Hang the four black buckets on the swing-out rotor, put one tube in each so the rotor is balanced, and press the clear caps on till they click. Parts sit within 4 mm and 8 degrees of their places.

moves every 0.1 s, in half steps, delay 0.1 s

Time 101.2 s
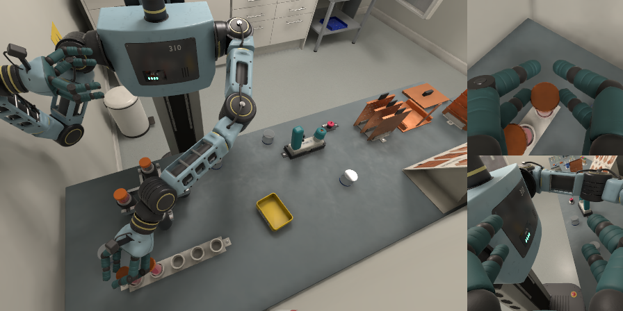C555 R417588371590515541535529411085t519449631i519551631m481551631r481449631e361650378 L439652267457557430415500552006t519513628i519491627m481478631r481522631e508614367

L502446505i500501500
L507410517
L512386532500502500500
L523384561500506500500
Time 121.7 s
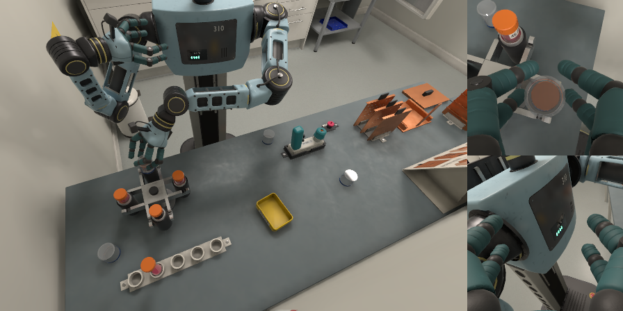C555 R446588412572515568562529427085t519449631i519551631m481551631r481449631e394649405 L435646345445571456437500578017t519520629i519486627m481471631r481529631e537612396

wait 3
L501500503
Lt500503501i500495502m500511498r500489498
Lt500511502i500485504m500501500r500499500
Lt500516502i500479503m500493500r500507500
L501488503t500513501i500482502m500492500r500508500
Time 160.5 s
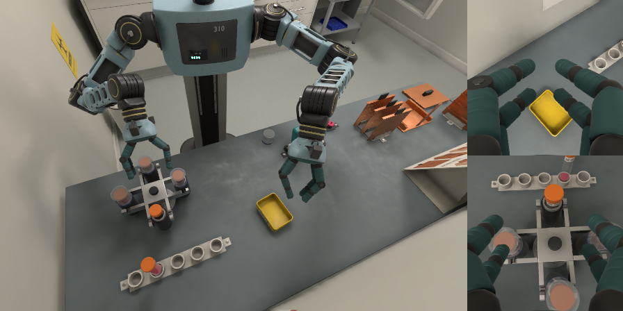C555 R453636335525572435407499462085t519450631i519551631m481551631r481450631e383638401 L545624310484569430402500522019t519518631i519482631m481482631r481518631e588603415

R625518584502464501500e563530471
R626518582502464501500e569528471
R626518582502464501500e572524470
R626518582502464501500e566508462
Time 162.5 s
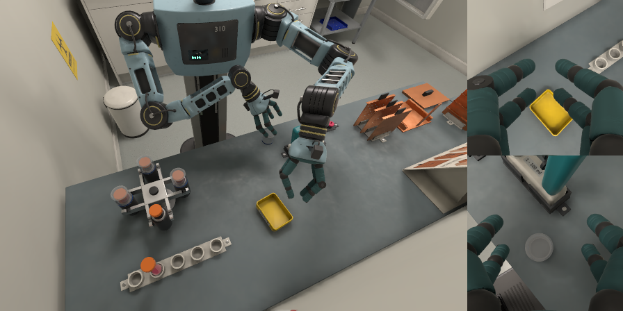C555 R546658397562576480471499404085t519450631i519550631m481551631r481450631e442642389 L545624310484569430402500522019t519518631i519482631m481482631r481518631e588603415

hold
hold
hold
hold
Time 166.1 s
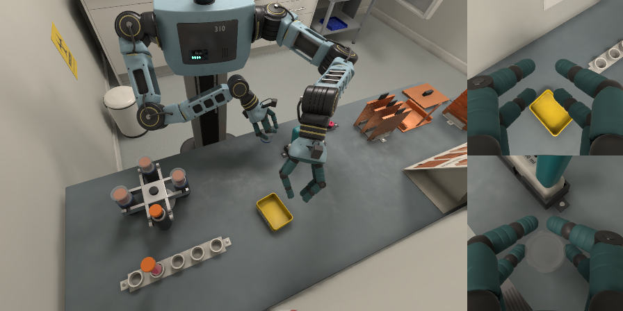C555 R541660390562576478467500405007t519486628i519509627m481529631r481471631e436642387 L545624310484569430402500522019t519518631i519482631m481482631r481518631e588603415

R415450392500520500500t500499500
R412456388500520500500
R410460388500520500500
R408462387498520499500e424478486
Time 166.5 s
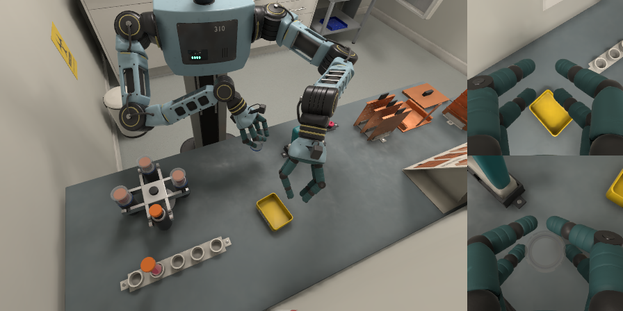C555 R528653372559576472458500409008t519485628i519509627m481529631r481471631e424638383 L545624310484569430402500522019t519518631i519482631m481482631r481518631e588603415

R406464388498520499500e427478491
R403464391497520501500e428476494
R401462395499520502500e429474496
R399462396499520502500
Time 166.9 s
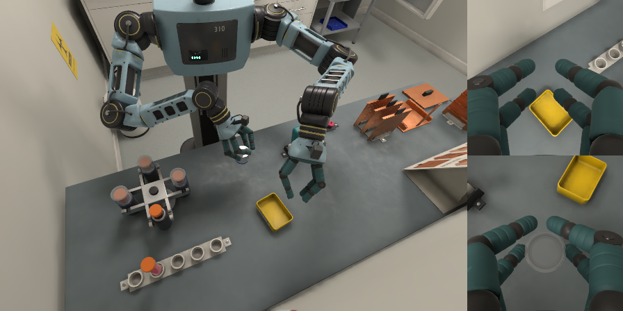C555 R513648354556575466448500414008t519485628i519509627m481529631r481471631e411634381 L545624310484569430402500522019t519518631i519482631m481482631r481518631e588603415

R395462400500520500500
R392464403500522500500
R391464406500522500500
R390462410498520499500
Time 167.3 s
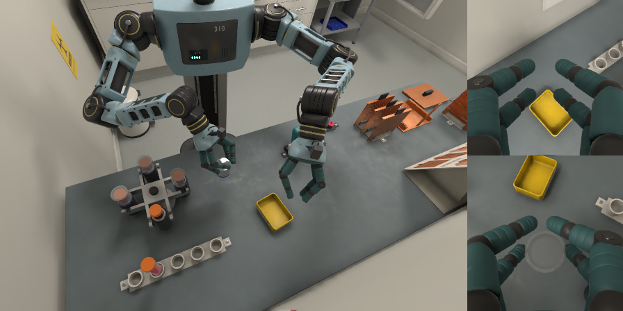C555 R499643340553576461440500420008t519485628i519509627m481529631r481471631e403630381 L545624310484569430402500522019t519518631i519482631m481482631r481518631e588603415

R386462413497520501500
R384462415497520501500
R381464416499520502500
R381466418500520500500
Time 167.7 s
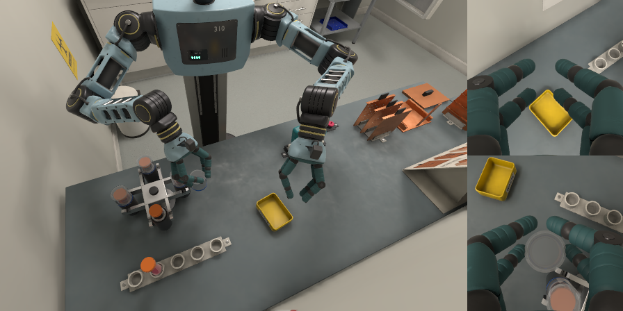C555 R481637325548575455432500427008t519485628i519509627m481529631r481471631e393625383 L545624310484569430402500522019t519518631i519482631m481482631r481518631e588603415

R381470418500520500500e464478513
R384476421500520500500
R402492434499516502500
R424506450499512502500
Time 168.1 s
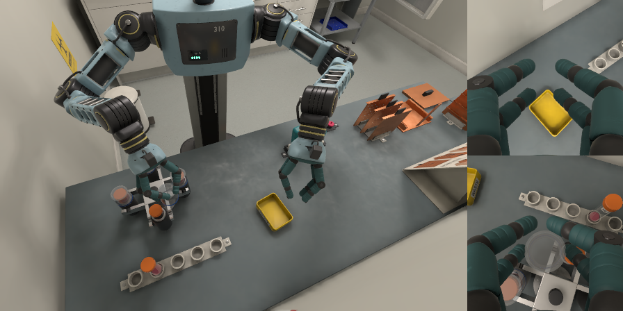C555 R462633311543576451424500434008t519485628i519509627m481529631r481471631e386621385 L545624310484569430402500522019t519518631i519482631m481482631r481518631e588603415

R453510471
hold
hold
hold
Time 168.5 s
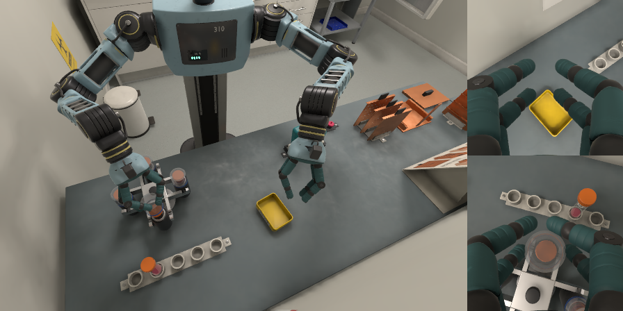C555 R454634306541576449422500437008t519485628i519509627m481529631r481471631e383620387 L544624310484569430402500522019t519518631i519482631m481482631r481518631e588603415

hold
hold
hold
R501498503
R503498503
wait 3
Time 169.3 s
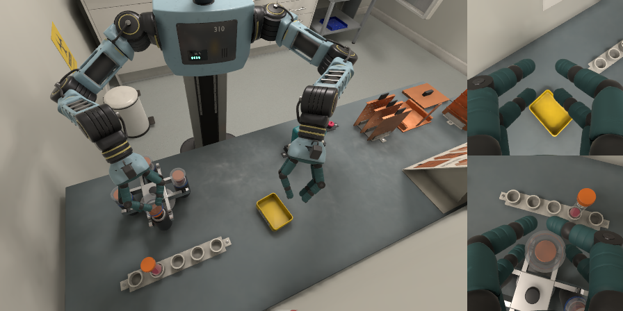C555 R454634306541576449422499438008t519485628i519509627m481529631r481471631e384620387 L545624310484569430402500522019t519518631i519482631m481482631r481518631e588603415

hold
R501514503
R501530503498500499500
R501548503
R499556502
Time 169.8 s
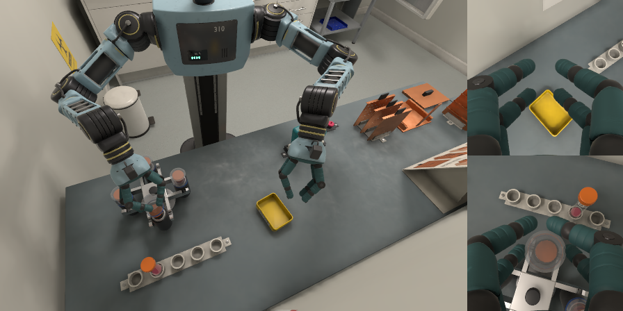C555 R455636306541576449422499437008t519485628i519509627m481529631r481471631e383621387 L545624310484569430402500522019t519518631i519482631m481482631r481518631e588603415

R499554502
R499546504
R499530504
hold
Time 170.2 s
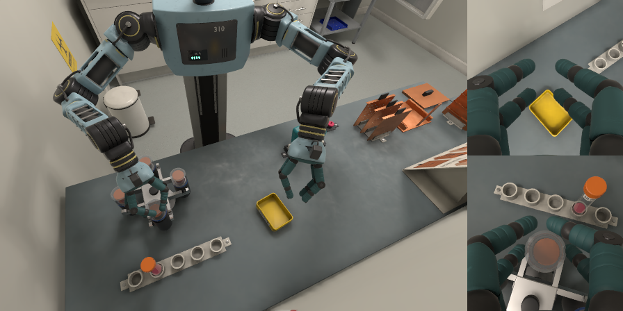C555 R455644306541575448422499437008t519485628i519509627m481529631r481471631e383623389 L545624310484569430402500522019t519518631i519482631m481482631r481518631e588603415

R501504503
R501500503
hold
hold
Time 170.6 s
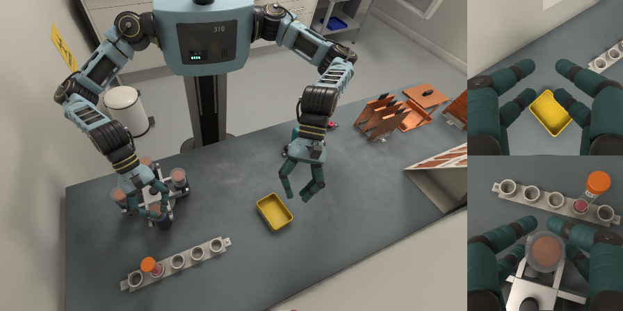C555 R455646306541575448422499438008t519485628i519509627m481529631r481472631e382624390 L545624310484569430402500522019t519518631i519482631m481482631r481518631e588603415

Rt500498501i500503501m500486497r500514497
R501500503t500490502i500512503m500494499r500505499
Rt500482503i500523504m500505500r500495500
Rt500481502i500525503m500508500r500492500
R499488502i500518502m500508500r500491500
R499474502r500494500
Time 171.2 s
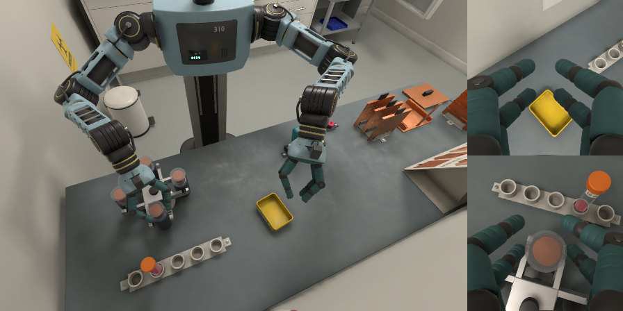C555 R455647306541575448422499437042t519469631i519528630m481532631r481468631e382624390 L545624310484569430402500522019t519518631i519482631m481482631r481518631e588603415

R499464502m500502500r500498500
R499462502
R501472503
hold
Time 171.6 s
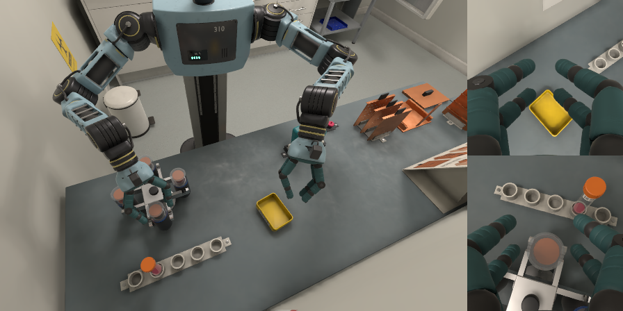C555 R455642306541575448422499438057t519463631i519537631m481537631r481463631e382623389 L545624310484569430402500522019t519518631i519482631m481482631r481518631e588603415

hold
hold
R499498502
hold
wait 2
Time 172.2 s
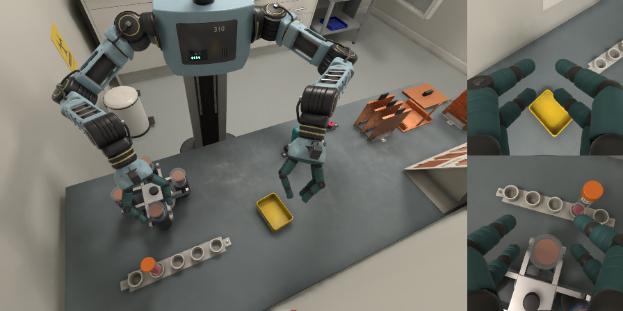C555 R455640306541575448422499437057t519463631i519537631m481537631r481463631e383622388 L545624310484569430402500522019t519518631i519482631m481482631r481518631e588603415

Rt500512500i500488500m500488500r500512500
R499500502
Rt500512500i500488500m500488500r500512500
Rt500510500i500489500m500488500r500512500
R499498502t500504499i500494499m500494499r500506499
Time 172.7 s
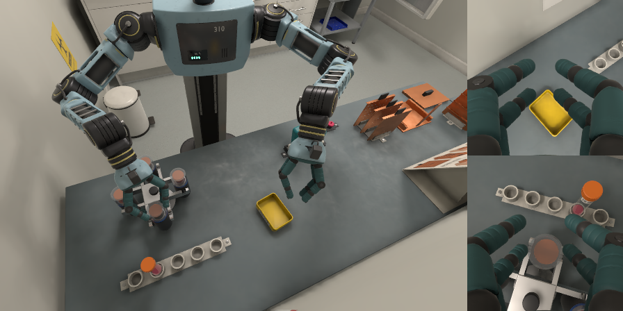C555 R455641306541575448422499438033t519476631i519525631m481525631r481475631e383622388 L545624310484569430402500522019t519518631i519482631m481482631r481518631e588603415

Rt500504500i500495500m500496500r500504500
Rt500503499i500495499m500496499r500504499
Rt500507498i500490497m500490497r500510497
Rt500501499i500497499m500497499r500503499
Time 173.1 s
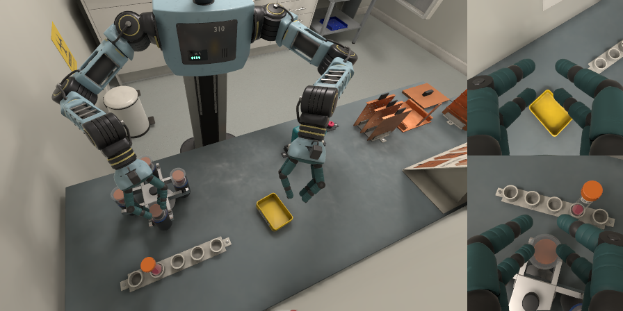C555 R455641306541575448422499438022t519481631i519519631m481520631r481480631e383622388 L545624310484569430402500522019t519518631i519482631m481482631r481518631e588603415

Rt500504499i500493498m500493498r500507498
Rt500498502i500504502m500503502r500496502
Rr500496502
R499502502
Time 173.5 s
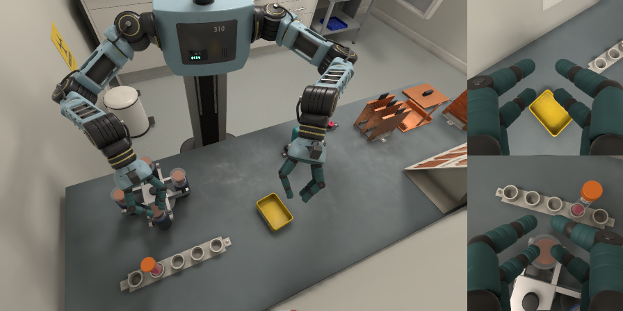C555 R455641306541575448422499438014t519484630i519514630m481515630r481485630e383622388 L545624310484569430402500522019t519518631i519482631m481482631r481518631e588603415

R499506502
R500514500i500501500
R500522500m500501500
R503526499
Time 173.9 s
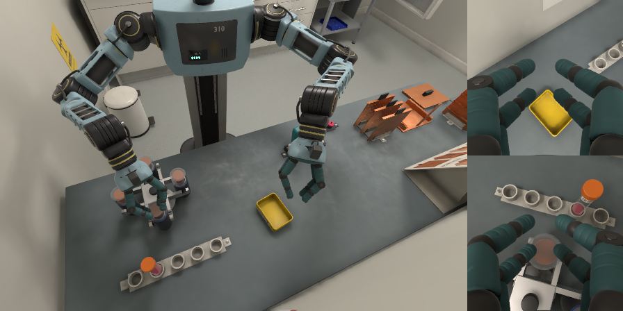C555 R455642305541575448422499437019t519482631i519518631m481517631r481482631e383622389 L545624310484569430402500522019t519518631i519482631m481482631r481518631e588603415

R501534498
R501536496
hold
hold
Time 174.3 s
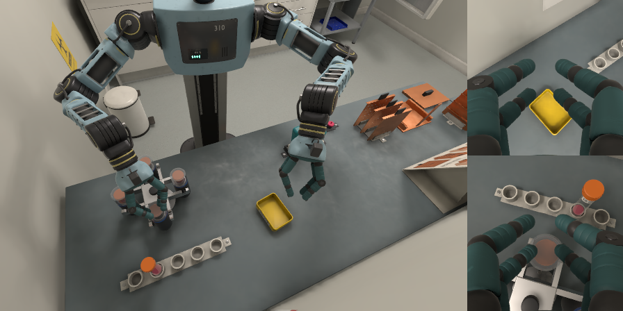C555 R455642306541574447422499438019t519482631i519518631m481519630r481483630e383623389 L545623311484569429402500522019t519518631i519482631m481482631r481518631e588603415

Rr500498502
R499528497m500499501r500497502
R498516499r500497503
R497502501
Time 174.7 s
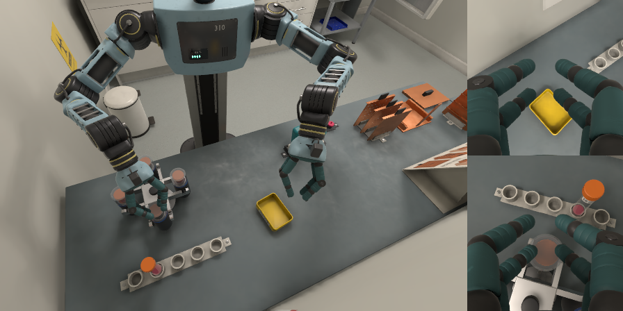C555 R455642306541575447422499438019t519482631i519518631m481519630r481483630e383623388 L545623311484569430402500522019t519518631i519482631m481482631r481518631e588603414

R499488502r500497503
R499482502m500499501r500496503
hold
Rr500499500
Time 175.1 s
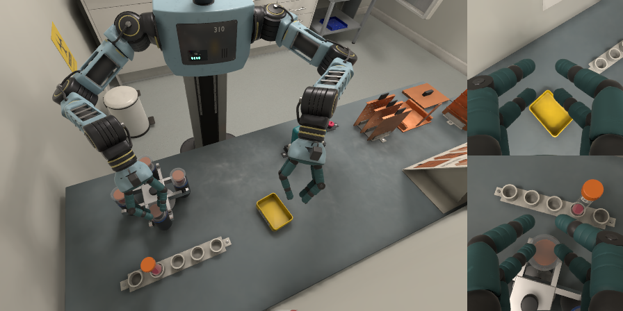C555 R455641305541575449422499438019t519482631i519518631m481518632r481480633e383622388 L544624309484570430402500522019t519518631i519482631m481482631r481518631e588603415

Rr500502499
Rm500500499r500502498
R499498502
hold
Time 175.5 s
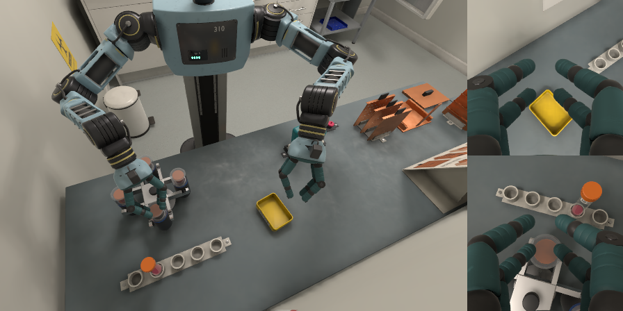C555 R455640306541575448422499438019t519482631i519518631m481517631r481482631e383622388 L545624310484569430402500522019t519518631i519482631m481482631r481518631e588603415

hold
hold
hold
R494474511t500493500i500507500m500507500r500493500
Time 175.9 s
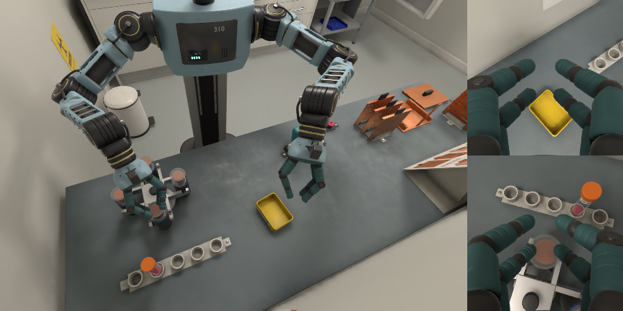C555 R455640306541575448422499438019t519482631i519518631m481518631r481482631e383622388 L544624310484569430402500522019t519518631i519482631m481482631r481518631e588603415

R486448521t500481500i500519500m500519500r500481500
R471418541t500471500i500529500m500529500r500471500
R455402561m500524500
R441398577501500498500
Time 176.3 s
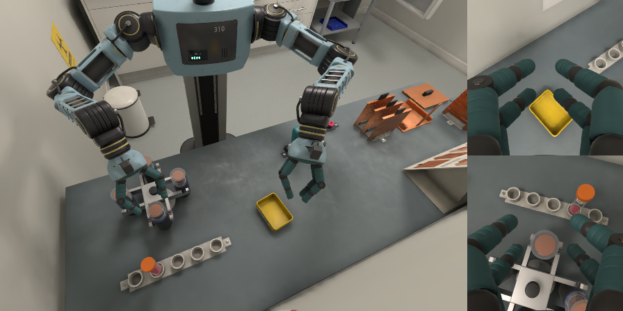C555 R451630310541575448422499438070t519456632i519542632m481542631r481458632e378617390 L545624310484569430402500522019t519518631i519482631m481482631r481518631e588603415

R436400586t500496499
R440414581
R451432567e460464541
R470456544
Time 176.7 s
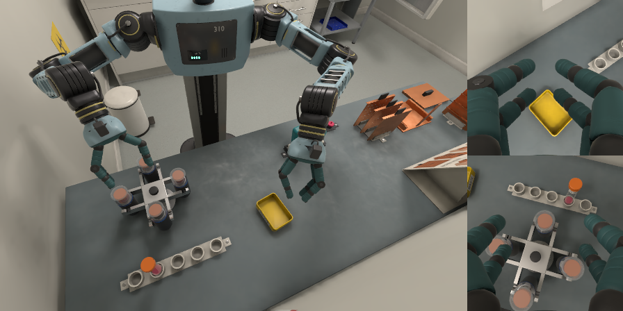C555 R441615322541574448422500438079t519452631i519548631m481548631r481452631e369610398 L544624310484569430402500522019t519518631i519482631m481482631r481518631e588603415

hold
hold
hold
R499498504
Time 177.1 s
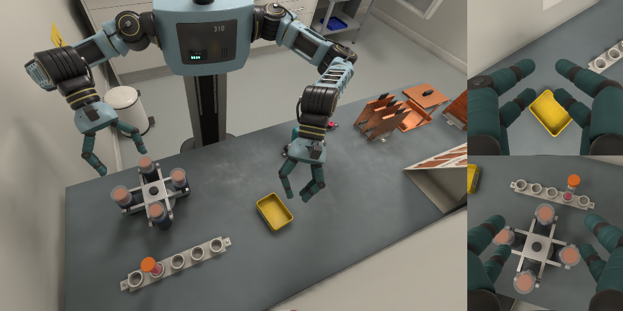C555 R439613325541575448422500438079t519452631i519548631m481548631r481452631e367608399 L545624310484569430402500522019t519518631i519482631m481482631r481518631e588603415

hold
hold
hold
hold
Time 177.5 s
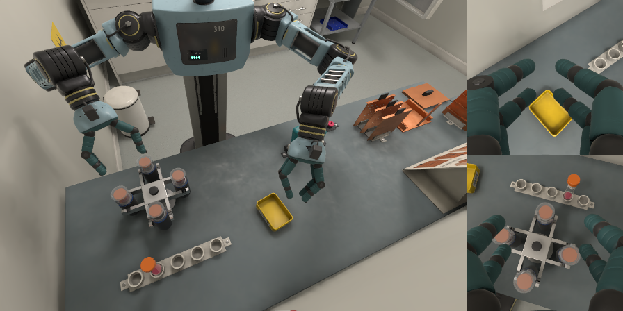C555 R439613325541575448422500438079t519452631i519548631m481548631r481452631e367608400 L544624310484569430402500522019t519518631i519482631m481482631r481518631e588603415

hold
hold
hold
hold
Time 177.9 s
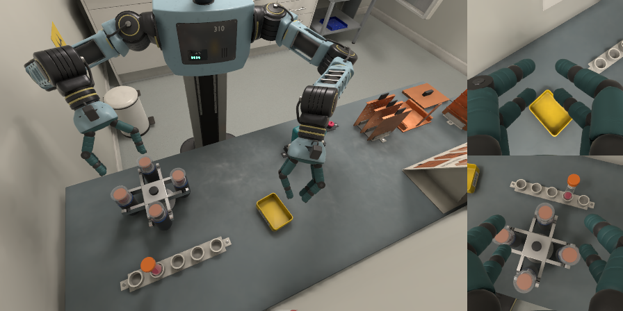C555 R439613325541575448422500438079t519452631i519548631m481548631r481452631e367608400 L544624310484569430402500522019t519518631i519482631m481482631r481518631e588603415

hold
hold
hold
hold
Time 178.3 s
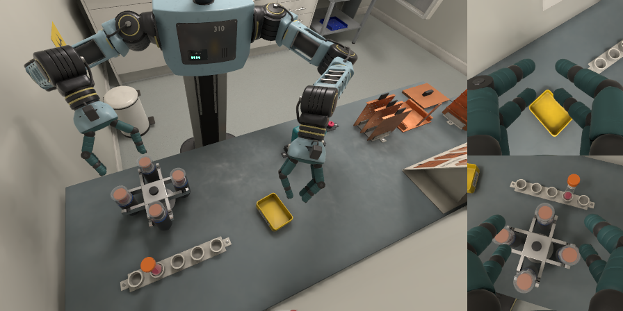C555 R439613325541575448422500438079t519452631i519548631m481548631r481452631e367608400 L544624310484569430402500522019t519518631i519482631m481482631r481518631e588603415

hold
hold
hold
hold
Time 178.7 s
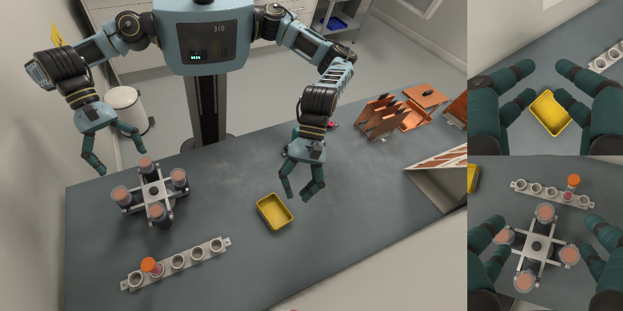C555 R439613325541575448422500438079t519452631i519548631m481548631r481452631e367608400 L544624310484569430402500522019t519518631i519482631m481482631r481518631e588603415

hold
hold
hold
hold
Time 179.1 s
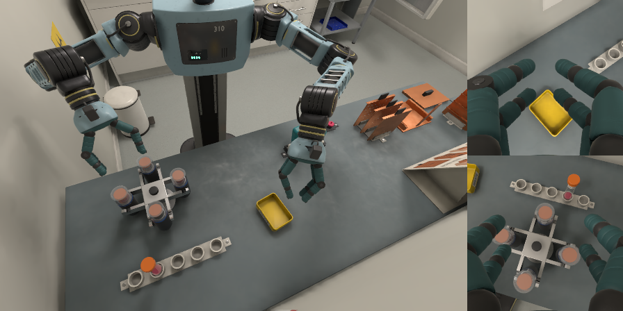C555 R439613325541575448422500438079t519452631i519548631m481548631r481452631e367608400 L544624310484569430402500522019t519518631i519482631m481482631r481518631e588603415

hold
hold
hold
hold
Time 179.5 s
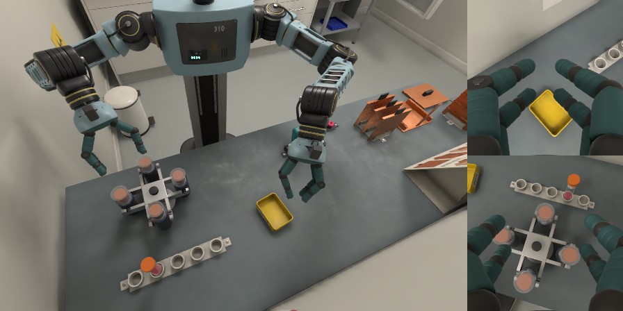C555 R439613325541575448422500438079t519452631i519548631m481548631r481452631e367608400 L544624310484569430402500522019t519518631i519482631m481482631r481518631e588603415

done
